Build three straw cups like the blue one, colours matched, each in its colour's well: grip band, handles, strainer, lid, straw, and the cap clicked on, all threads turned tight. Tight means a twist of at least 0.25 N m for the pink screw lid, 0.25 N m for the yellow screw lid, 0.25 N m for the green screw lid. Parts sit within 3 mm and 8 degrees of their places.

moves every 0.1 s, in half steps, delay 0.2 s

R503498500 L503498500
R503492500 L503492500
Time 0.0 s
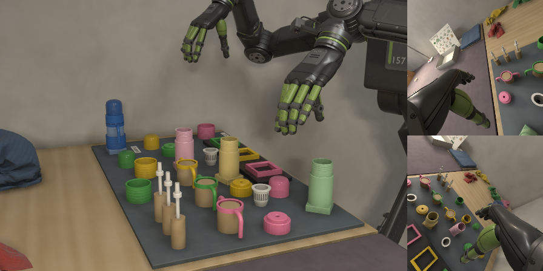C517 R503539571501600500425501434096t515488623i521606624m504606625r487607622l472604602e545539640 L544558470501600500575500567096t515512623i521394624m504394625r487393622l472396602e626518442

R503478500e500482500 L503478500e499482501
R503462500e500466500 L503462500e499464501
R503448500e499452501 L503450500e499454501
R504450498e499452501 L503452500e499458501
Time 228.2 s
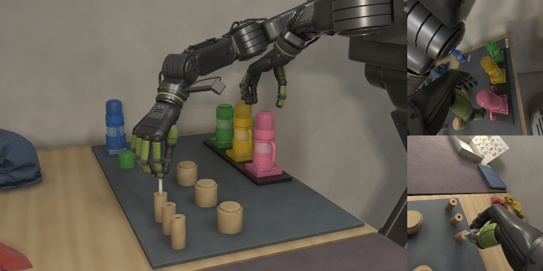C517 R478587483500600500452500412010t515533625i521557626m504559625r487552621l472556609e528528569 L537565549500600499578499437060t515491624i521416626m504416625r487416622l472413609e565505458

Ri499495499m500496499
Rt500507498
hold
R503486500e496486499 Lt500494500i500505500m500505500r500505500l500504500
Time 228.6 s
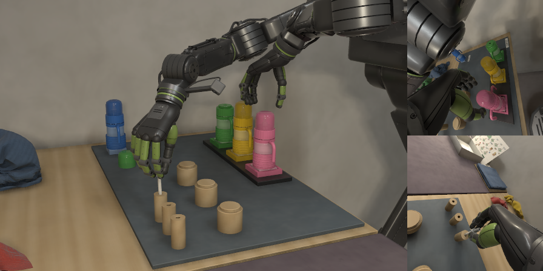C517 R478588483500600500452500412008t516537624i521558625m504560625r487554621l472555609e528528569 L537565549500600499578499437060t515491624i521416626m504416625r487416622l473413609e565505458

R503464500e492478503
R503436500 L500494492t500495500i500505500m500505500r500505500l500504500
R504412501 L492484476500496500500t500496500i500505500m500505500r500505500l500504500
R506402505 L482478454500492500500t500496500i500505500m500505500r500505500l500504500
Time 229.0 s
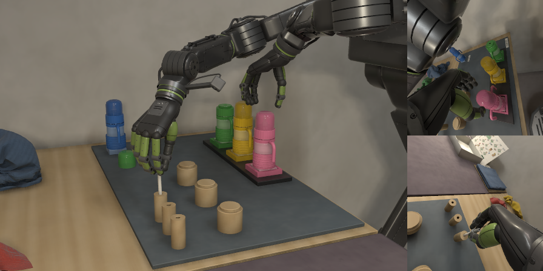C517 R477584483500600500452500412008t515536624i521557625m503560626r487554621l472555609e527526570 L537565549500600499578499437052t515486624i521420626m504419625r487419622l473417609e565505458

R508408515 L472480429500488500500i500505500m500505500r500505500l500504500
R515420535 L464484414500484500500t500497500i500506500m500505500r500505500l500504500
R522434562e485474577 L459486407501480501500t500496500i500506500m500505500r500505500l500504500
R529448585t499509497i500495498m501496498 L459488407501478501500i500506500m500505500r500505500l500504500
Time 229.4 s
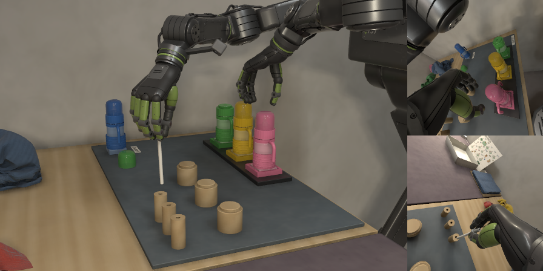C517 R478565484500600500452500412008t515536624i521557625m503560626r487554621l472555609e523518574 L533562539501600499581499442041t515482624i521426626m504425625r487425622l473422609e568502450

R531460597t500511497i500494498 L459492407500478500500t500496500i500506500m500505500r500505500l500504500
R531470600m501495498 L459494407499478499500t500496500i500506500m500505500r500505500l500504500
R533476602 L458494406500476500500t500496500i500506500m500505500r500506500l500504500
R533482602 L458494406499476501500t499496500i500506500m500505500r500506500l500505500
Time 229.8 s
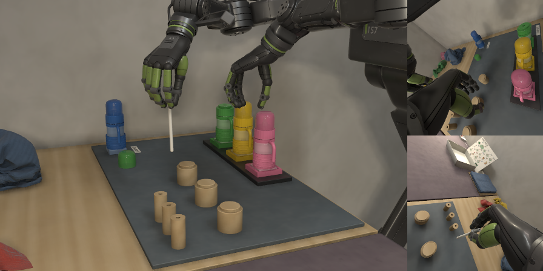C517 R484552504499600500452499413007t515536624i521557625m504560625r487554621l472555609e521514600 L522560516501600500590499457029t516477624i521435626m504433625r488433622l473427609e579500435

R533484602 L459496407499476501500t499496500i500506500m500505500r500506500l500505500
R533486602e532488596 L461496406500476500500t500496500i500506500m500505500r500506500l500505500
R533488602 L461498406500476500500t500496500i500506500m500505500r500506500l500505500
R533490602 L458498406500476500500t500495500i500507500m500505500r500506500l500506500
